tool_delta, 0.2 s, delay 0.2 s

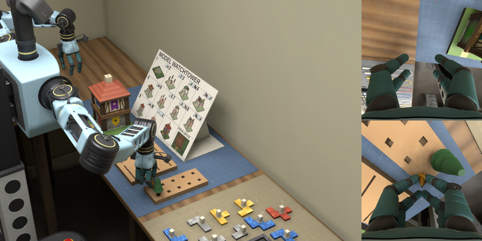R -118 1260 1562, 0 100 0, -24 0 -97, 10, tips 18 -12 131, 19 13 131, -19 6 130, -19 -6 130. L -460 1115 2137, 0 100 0, 60 0 -80, 50, tips 19 33 131, 19 -33 131, -19 -33 131, -19 33 131. Base. Camera 1305, 0 54 84, 100 0 0

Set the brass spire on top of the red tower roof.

R458443445500500501490t500509496i500485494m500488494r500512494 L500500500500500500501t500500501i500500500m500501500r500499500 B500500500
